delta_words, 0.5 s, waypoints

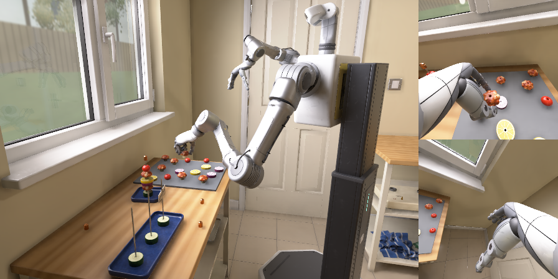R 165 106 1566, 0 100 0, -73 0 69, 104, tips 9 -10 133, 25 112 135, 7 113 135, -11 113 131. L -129 402 1276, -6 90 43, 99 0 15, 25, tips 13 -19 134, 17 -73 135, 7 -47 69, -11 -45 61. Base. Camera 536, 0 26 97, 100 1 0

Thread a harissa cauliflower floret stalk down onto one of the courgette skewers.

R right 0 tipaway 0 L left 6 up 38 near 126 ccw 8 close 15t501488499i501512497m500499500r500499499 B500500500
